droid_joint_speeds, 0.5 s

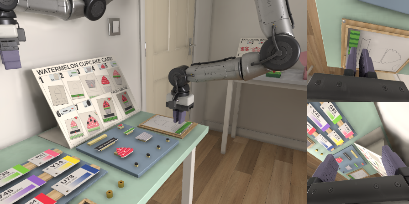R joints 55 -2 -35 45 27 -94 26, 659 -70 307, 0 0 -100, 0 -100 0, 94. L joints -6 26 -65 103 5 -77 89, 142 91 53, 0 0 -100, 38 -92 0, 10. Torso joints 700. Base. Camera 706 719 417, -54 -77 -33, -82 57 0

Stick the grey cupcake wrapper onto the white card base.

[0.00, 0.00, 0.00, 0.01, 0.00, 0.00, 0.00, 0.00, 0.39, -0.13, 0.14, -0.22, 0.35, -0.11, -0.27, 0.34, 0.001, 0.000, 0.000, 0.000]
